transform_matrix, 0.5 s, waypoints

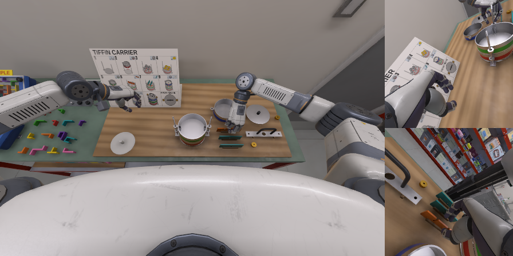R 416 -195 71, 0 21 -98, -100 0 0, 24, tips 15 27 124, 24 66 125, 6 66 125, -10 40 66, -22 39 60. L 467 271 163, 0 -1 -100, -71 70 0, 26, tips 15 -27 124, 24 -67 125, 6 -67 125, -10 -40 66, -21 -39 59. Base. Head 0 63. Camera 113 0 648, 45 0 -89, 0 -100 0
right matrix: 0.000 -1.000 -0.002 0.416 -0.978 -0.001 0.209 -0.195 -0.209 0.002 -0.978 0.071; gripper: 0.024; thumb: 0.015 0.027 0.124; index: 0.024 0.066 0.125; middle: 0.006 0.066 0.125; ring: -0.010 0.040 0.066; little: -0.022 0.039 0.060
left matrix: -0.700 -0.714 -0.003 0.467 -0.714 0.700 -0.005 0.271 0.006 -0.001 -1.000 0.163; gripper: 0.026; thumb: 0.015 -0.027 0.124; index: 0.024 -0.067 0.125; middle: 0.006 -0.067 0.125; ring: -0.010 -0.040 0.066; little: -0.021 -0.039 0.059
base: 0.000 0.000 0.000
head: 0.001 1.101

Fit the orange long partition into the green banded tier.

right matrix: -0.002 -1.000 0.001 0.414 -0.978 0.002 0.209 -0.195 -0.209 0.000 -0.978 0.057; gripper: 0.014; thumb: 0.015 0.032 0.124; index: 0.024 0.061 0.125; middle: 0.007 0.061 0.125
left matrix: -0.700 -0.714 -0.003 0.467 -0.714 0.700 -0.005 0.272 0.006 -0.001 -1.000 0.162; thumb: 0.014 -0.027 0.124
head: 0.018 1.095
